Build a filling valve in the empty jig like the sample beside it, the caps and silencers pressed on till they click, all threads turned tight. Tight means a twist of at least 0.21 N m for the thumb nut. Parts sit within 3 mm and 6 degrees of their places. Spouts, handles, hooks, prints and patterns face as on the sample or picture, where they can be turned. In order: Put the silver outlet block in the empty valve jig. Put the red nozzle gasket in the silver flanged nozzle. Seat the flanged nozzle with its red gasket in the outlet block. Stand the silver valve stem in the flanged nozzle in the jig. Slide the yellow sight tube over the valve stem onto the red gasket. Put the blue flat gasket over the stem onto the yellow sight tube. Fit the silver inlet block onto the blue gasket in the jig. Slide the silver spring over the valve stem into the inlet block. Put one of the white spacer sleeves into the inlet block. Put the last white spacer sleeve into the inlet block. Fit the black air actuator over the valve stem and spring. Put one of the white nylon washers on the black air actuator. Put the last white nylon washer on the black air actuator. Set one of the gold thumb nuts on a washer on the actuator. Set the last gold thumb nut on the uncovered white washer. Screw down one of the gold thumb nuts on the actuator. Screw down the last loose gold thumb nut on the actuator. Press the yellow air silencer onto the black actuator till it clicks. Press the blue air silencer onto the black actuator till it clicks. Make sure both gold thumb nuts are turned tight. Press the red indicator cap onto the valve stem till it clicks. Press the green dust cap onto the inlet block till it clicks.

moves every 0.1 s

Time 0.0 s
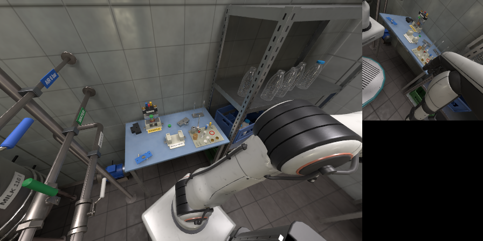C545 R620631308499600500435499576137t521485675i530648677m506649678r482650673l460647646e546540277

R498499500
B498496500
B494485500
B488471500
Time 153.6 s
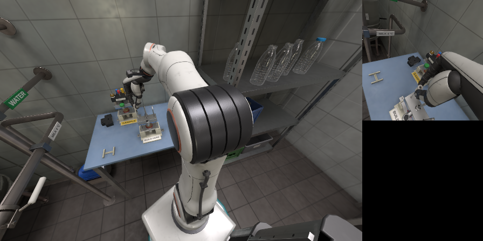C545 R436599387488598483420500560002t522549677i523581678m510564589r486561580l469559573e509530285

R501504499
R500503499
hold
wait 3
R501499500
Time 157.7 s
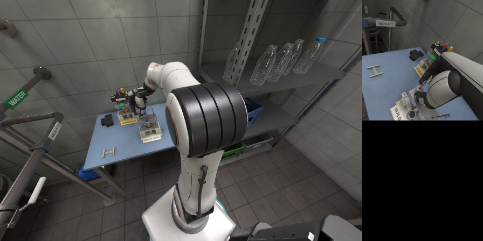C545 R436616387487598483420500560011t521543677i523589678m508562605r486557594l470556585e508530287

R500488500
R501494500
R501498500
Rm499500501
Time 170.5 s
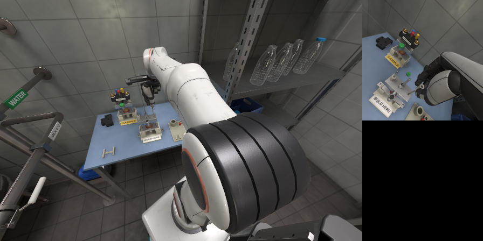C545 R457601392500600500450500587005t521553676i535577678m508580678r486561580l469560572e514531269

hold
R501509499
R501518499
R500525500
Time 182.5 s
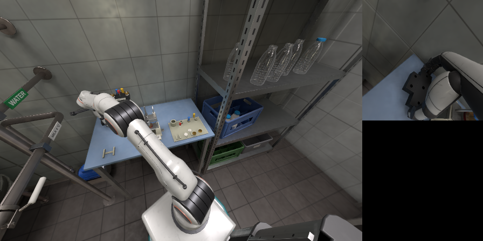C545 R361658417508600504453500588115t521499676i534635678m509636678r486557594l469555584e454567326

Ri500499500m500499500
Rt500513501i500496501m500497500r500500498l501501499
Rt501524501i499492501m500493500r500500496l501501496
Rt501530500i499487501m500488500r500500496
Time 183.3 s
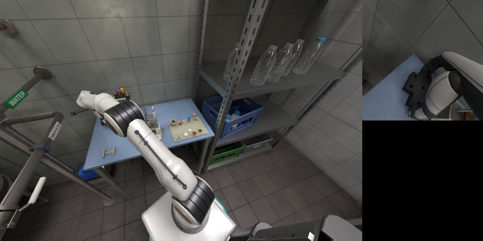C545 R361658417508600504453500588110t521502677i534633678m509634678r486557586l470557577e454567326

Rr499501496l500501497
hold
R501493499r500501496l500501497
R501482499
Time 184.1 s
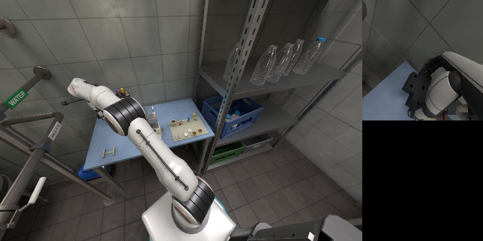C545 R361638417508600504455500589110t522502677i534633678m509634678r485560580l469560572e457563324

R508445497500504500500
R511445497500505500500
R514446496500507500500
R517447495500509500500
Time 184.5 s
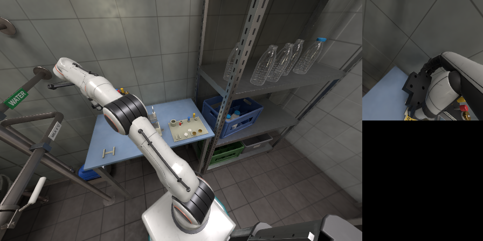C545 R366614416508600504463499593110t522502677i534633678m509634678r485560580l469560572e460559321

R521449493499512499500
R525451492499514499500
R530455491500517499500
R535458490500520499500
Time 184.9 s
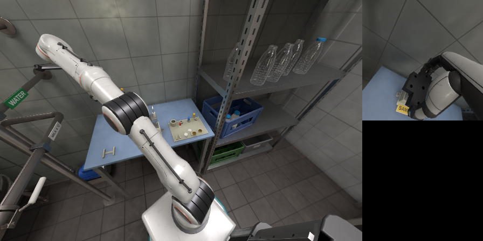C545 R377594412508600502486500599110t522502677i534633678m509634678r485560580l469560572e462555318

R540464488499522499500
R544470486499524499500
R548477485499527499500
R551484485499529498500
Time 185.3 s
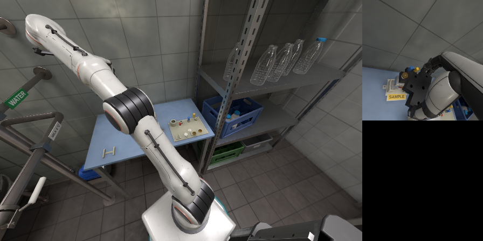C545 R396582407507600498524500597110t522502677i534633678m509634678r485560580l469560572e467549314

R552491485499529498500
R553497484499529498500
R554502484499530498500
R554507484498531498500
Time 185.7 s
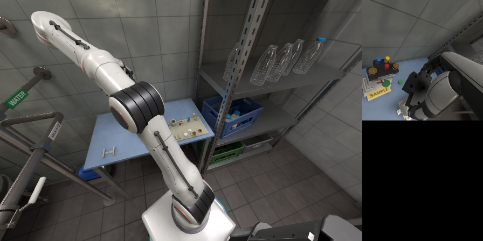C545 R418581400505600495564501577110t522502677i534633678m509634678r485560580l469560572e475543310

R552512485498530498500
R552516485498529497500
R548519486498526497500
R542521488498523498500
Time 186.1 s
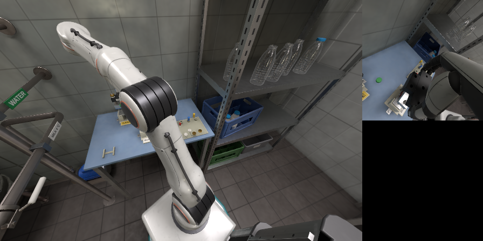C545 R439588393502600493589501545110t522502677i534633678m509634678r485560580l469560572e483539307

R532522490499518498500
R520520494499511498500
R510514497499505498500
R504506499
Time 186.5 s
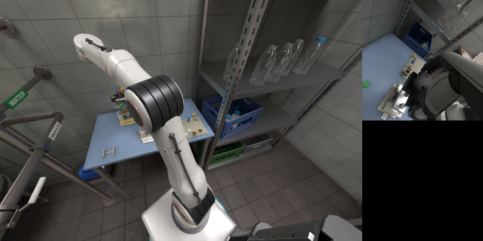C545 R446596391502600492595501531110t522502677i534633678m509634678r485560580l469560572e486537306

R502501499t499528499i500486501r500501499
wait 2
Rt501527500
hold
R501499499
hold
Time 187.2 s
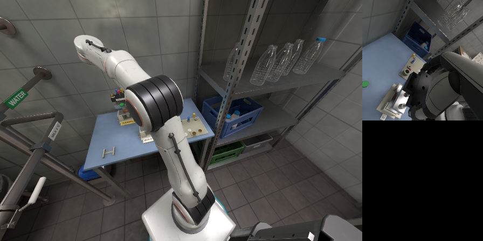C545 R446596391503600491595500531110t520502676i534633678m509634678r486561579l469560572e486537306

hold
hold
R501499499500501500500t502528500i499486501
R500501499501502500500
R500503499
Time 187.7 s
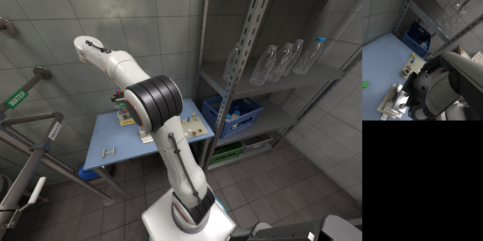C545 R446597391503600492595499530110t521502676i534633678m509634678r486561579l469560572e486538307

R501504499
R501503499
R501502499
R501503499
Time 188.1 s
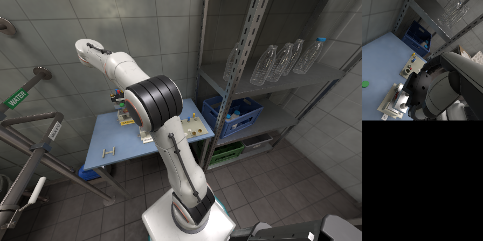C545 R446599391503600492595499530110t521502676i534633678m509634678r486561579l469560572e486538307

R501503499t503528500
R501502499
hold
hold
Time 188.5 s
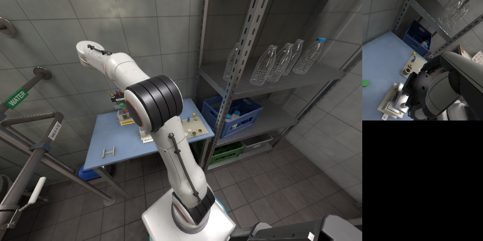C545 R446600391503600492595500530110t521502676i534633678m509634678r486561579l469560572e486538306

R501508500
R501518500
R501523500500501499500
R501521500
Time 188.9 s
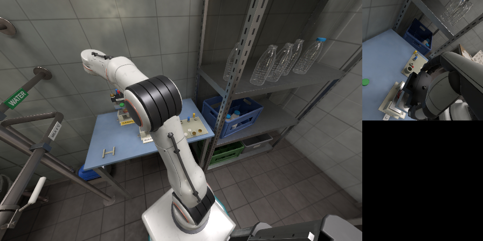C545 R446608391504600492596499529110t521502676i534633678m509634678r486561579l469560572e485538307

R501517500
R501510500
R501504500
hold
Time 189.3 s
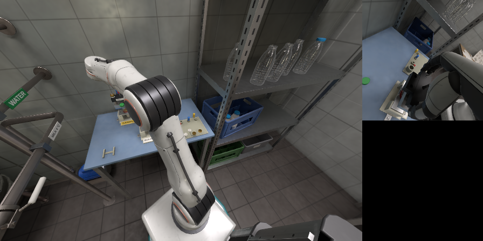C545 R446613391504600492596499529110t521502676i534633678m509634678r486561579l469560572e485538307

hold
R501500499t502521501i499489501m500490500
Rt501507501i500496501m500497500
Rt500499500i500501500m500501500
Rt500499500i500501500m500501500
Rt500499500i500502500m500502500
Rt500498500i500502500m500502500
R501499500t500494500i500505500m500506500r500499502l500499502
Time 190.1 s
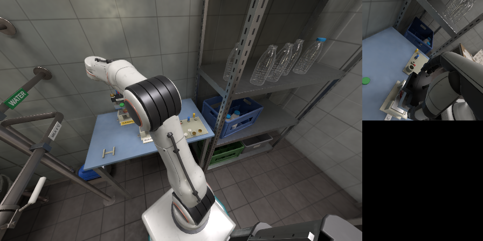C545 R446613391504600492596499529118t521498676i534637678m509637678r486561579l469560572e485538307

Rt500492500i500505500m500506500
Rt500495500i500503500m500503500r500497508l501498505
Rr500498506l502497508
Rm500499500l501499505
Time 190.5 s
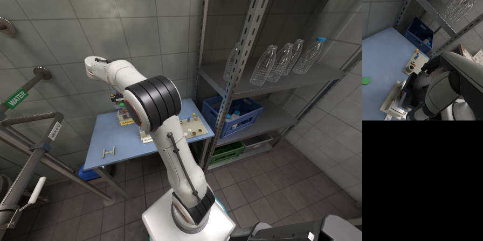C545 R446613391504600492596499529129t521492676i534641678m509642678r486558587l469556580e485538307

Rr500500503l500501504
Rr500500503l500500502
Ri499499500r500500503l500500502
Rr500500503l501499502
R501498499r500500503
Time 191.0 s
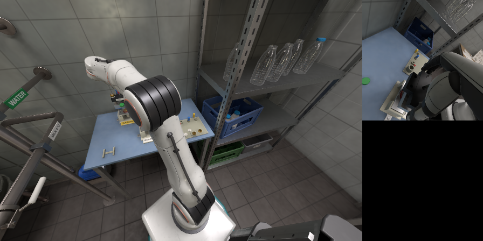C545 R446613391504600492596499529128t521492676i533640678m509641678r486558591l469557583e485538307

R501493499r500500503
R501486499l501499501
R501480499
R501476500
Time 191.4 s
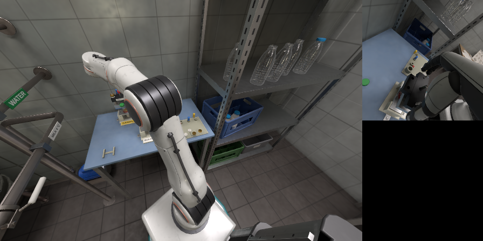C545 R446608391504600492596499529128t521492676i533640678m509641678r486558594l470556584e485538307

R501475500
R501478500
R501487499
hold
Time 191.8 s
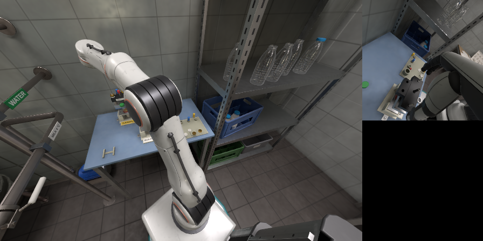C545 R446599391504600492596499529128t521492676i533640678m509641678r486558594l470555584e485538307

hold
hold
Ri498502500m499491499
Rt500497500i495504500m498461490
Rt500494499i491506499m498431460
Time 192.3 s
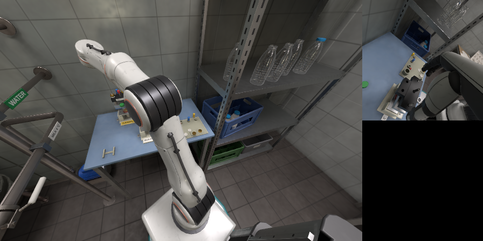C545 R446599391504600492596499529122t521491676i531643678m508624675r486558594l470555584e485538307

Rt500494499i491505498m501438440
Rm499467448
Rm501491475
hold
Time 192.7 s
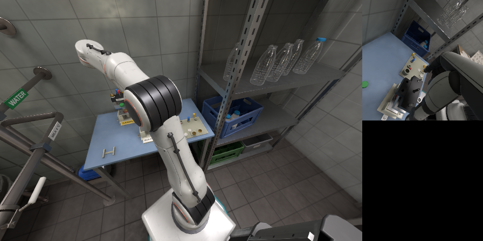C545 R446599391504600492596499529097t521485675i522643678m508562612r486558594l470555584e485538307

Rm501500493
R502498500t500502501i499500500
R504494499t500507501i499494500
R506490499500501501500t500511501i499491500
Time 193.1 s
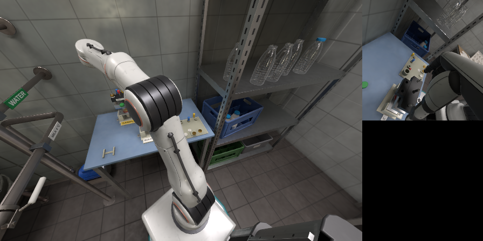C545 R447598391504600492596499529093t521487676i521640679m509562606r486558594l470555584e486538307

R510489498500503501500t500513501i500490500
R515491498501504500500i500491499
R519493497501505500500i500490499
R522495496501506500500t500503498i500490499
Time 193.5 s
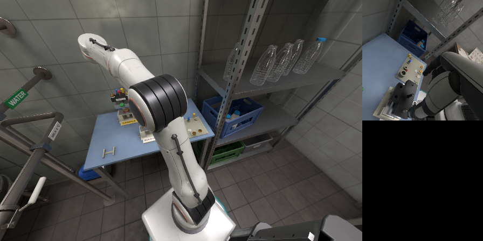C545 R452594390503600493597499524072t521500677i521625678m509562605r486558594l470555584e489536305

R526498496501507500500t500509499i500488500
R529501496500508499500t500510500i500487493
R530503495500508499500t500512500i500487487
R530505495501508500500t500512500i502488480
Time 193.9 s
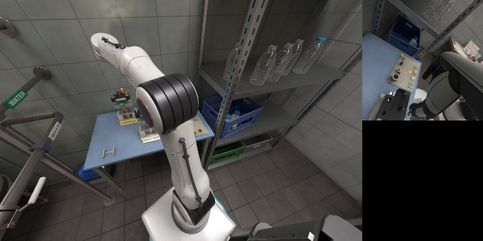C545 R464595389502600494599499512052t521512677i521607670m509562605r486558594l470555584e494534302

R530507495501508500500t500510496i502490486
R530509496501509499500t500509492i501497493
R528511496501508499500t501510485i500498499
R527513496501508500500t502510482i500499500
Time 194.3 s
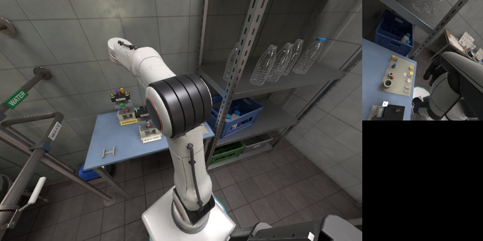C545 R476599387501600496600499500033t522526668i523599656m509562605r486558594l470555584e499532298

R527515496501507500500t501508490i500499500
R526516496500507499500t499500503i501496499m500500499r500500499l500500499
R524517496500507499500t499497503i500499500m499500500r500499500l500500501
R524519496501507499500t501502495i500501500m500500501l500500501
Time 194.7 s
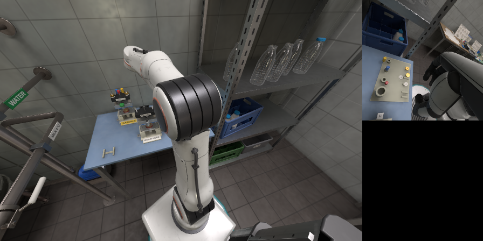C545 R487606386500600496599500489027t522531662i524596656m509562605r486557593l470555584e502532296

R523521496501506499500m500500501
R520521496501506500500t500500498i500499500l500500499
R519522497501506500500t500503499i501495499m500500497r500501497l500500497
R518523497501505500500t500501499i500500501m500500499r500501500l501500500
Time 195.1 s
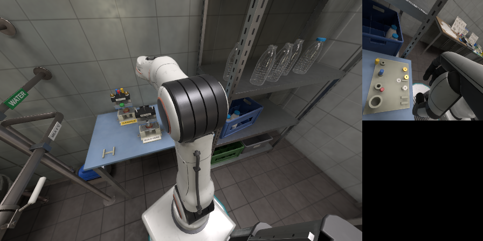C545 R497616384500600498598500479024t523534656i524596656m509562605r486557593l469555584e504531295

R516525497500504500500i499502501m500500501r500500501l501500501
R515526497500504499500
R513527498501504499500m500500501
R511527498501503500500
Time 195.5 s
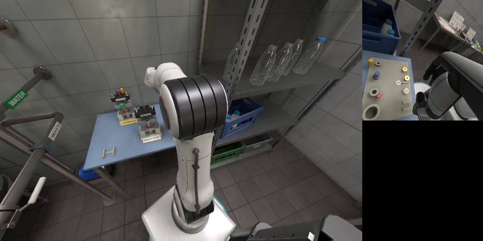C545 R503628383500600499596500473024t523535654i524598657m509562606r486557594l470555585e504532296

R510528498501502500500
R509528498501502500500
R507528498500502500500
R505527499
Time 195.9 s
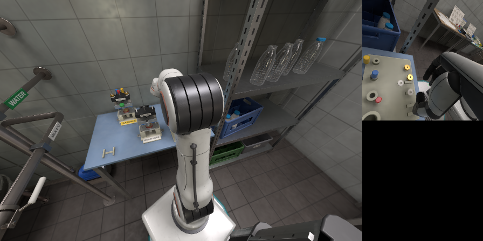C545 R507641383499600499595500470024t523535654i524598657m509562606r486557594l470555585e504532300

R503525499500501500500
R502523499501501500500
R501519499
R501515499
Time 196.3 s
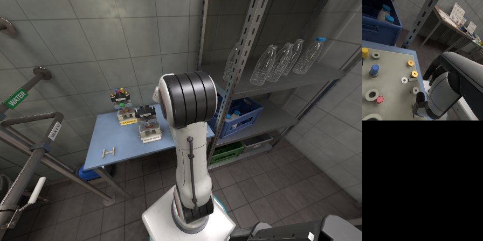C545 R508651383500600499595500469024t523535654i524598657m509562606r486557594l470555585e503534304

R501512499
R500509500
R500504499
hold
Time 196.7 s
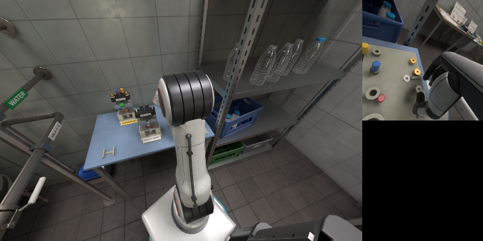C545 R508656383500600499595500469024t523535654i524598657m509562606r486557594l470555585e502534306

hold
hold
R500506500t501504500i501497499
R500512500t501506500i501494499
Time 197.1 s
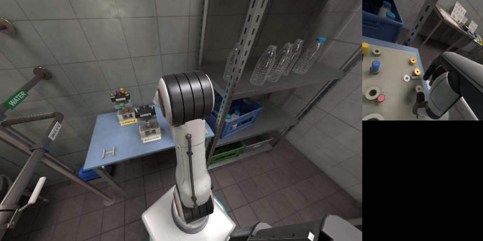C545 R508657383500600500595500469023t524536654i524597657m509562606r486557594l470555585e502534307

R500513499i501495500
R500509499
R500504499t500497500
Rt500500499i500497498m500500498r500500498l500500498
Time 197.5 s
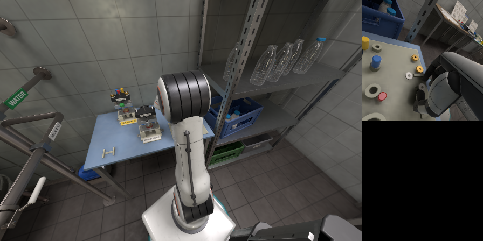C545 R508661382500600499595500469016t524540654i525593657m509562606r486557594l470555585e501535309

Rt500501500i500499500m500501500r500501500l500501500
Ri500497499m500500499r500500499l500500499
Ri500501501m500500501r500500501l500500501
hold
R500500500
hold
R500500500
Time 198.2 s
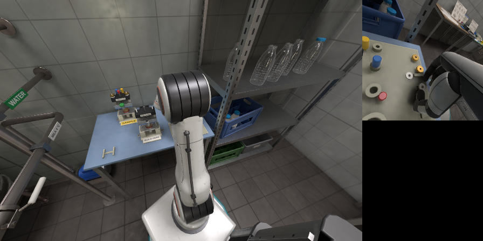C545 R508661382500600500595500469015t525541654i525592657m509562605r486557594l470556585e501535309

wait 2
Rt500505500i500495500
hold
Ri500495500
Rt500502500i501495500
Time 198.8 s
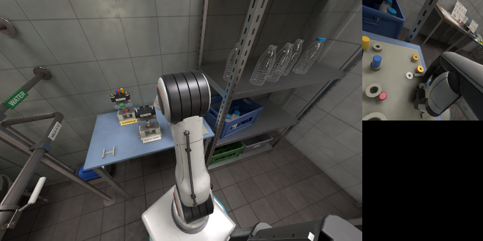C545 R508661382500600500595500469008t525545654i525588657m509562605r486557594l470556585e501535309

Rt500502500i501495500
Rt500502500i501494499
Rt500499500i500498499
Rt500501499i500498498m500500499r500500499l501500499
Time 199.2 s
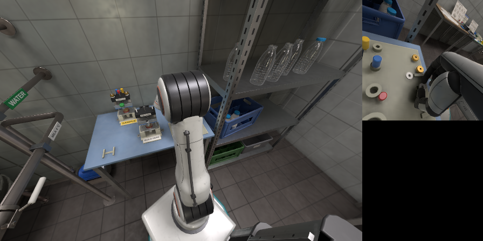C545 R508661382500600500595500469005t525546655i526583657m509562605r486557594l470556585e501535309

Rt500503498i500497498m500500496r500500496l501500496
Rm500500495
Rt500504499i500497499m500500495r500500496l501501496
Rm500500495r500500496l501501496
